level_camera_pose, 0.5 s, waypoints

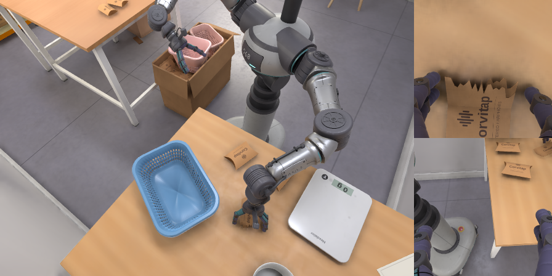R -56 515 608, 65 59 -48, -57 -4 -82, 83, tips 0 -50 96, 8 49 97, -8 49 97. L 98 687 134, -6 92 -39, -99 1 17, 72, tips 0 42 96, 8 -41 97, -8 -42 96. Camera 699, -3 85 52, 100 3 0
R486629402565559452443496418083t500500500i500500500m500500500 L525672283494592461401501517072t500500500i500500500m500500500

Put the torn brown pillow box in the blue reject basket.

L525671283494592461401500516061t500495500i500506500m500507500
